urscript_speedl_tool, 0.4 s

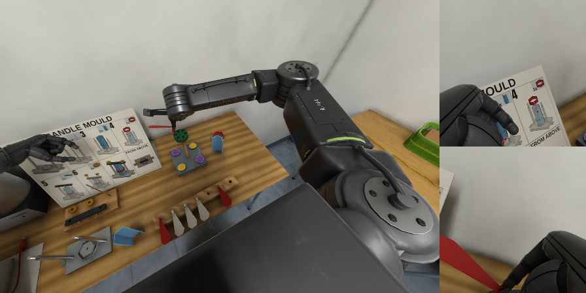R -172 399 394, -23 97 -4, -18 0 98, 0, tips 13 34 105, 13 47 106, 5 37 56, -8 33 50, -18 33 45. L -437 361 242, 54 82 21, 26 7 -96, 16, tips 13 -19 105, 13 -60 106, 5 -36 62, -9 -33 56, -18 -33 50. Base. Head -27 54. Camera 654, 0 81 59, 100 0 0

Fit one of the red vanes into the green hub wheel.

speedl(in_tool([-0.007, -0.002, 0.031, -0.15, 0.06, 0.03]), a=5) # right
rq_move(255) # right
set_thumb([0.000, 0.000, 0.000]) # right
set_index([0.000, 0.000, 0.000]) # right
set_middle([0.000, 0.000, 0.000]) # right
set_ring([0.000, 0.000, 0.000]) # right
set_little([0.000, 0.000, 0.000]) # right
speedl(in_tool([0.000, 0.000, 0.000, 0.00, 0.00, 0.00]), a=5) # left
rq_move(204) # left
set_thumb([0.000, 0.000, 0.000]) # left
set_index([0.000, 0.000, 0.000]) # left
set_middle([0.000, 0.000, 0.000]) # left
set_ring([0.000, 0.000, 0.000]) # left
set_little([0.000, 0.000, 0.000]) # left
set_base([0.000, 0.000, 0.000])
set_head([0.00, 0.00])
